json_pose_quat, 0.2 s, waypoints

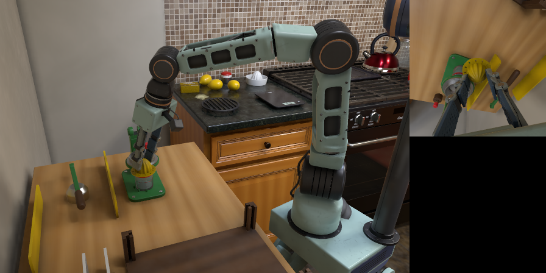R 414 -287 172, 15 -28 -95, 89 45 0, 38. Base. Camera 711 461 618, -50 -75 -43, -84 55 1
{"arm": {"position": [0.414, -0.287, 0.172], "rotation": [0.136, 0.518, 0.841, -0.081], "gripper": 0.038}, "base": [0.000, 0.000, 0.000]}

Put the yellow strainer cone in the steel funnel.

{"arm": {"position": [0.397, -0.332, 0.186], "rotation": [0.133, 0.535, 0.830, -0.088], "gripper": 0.030}}
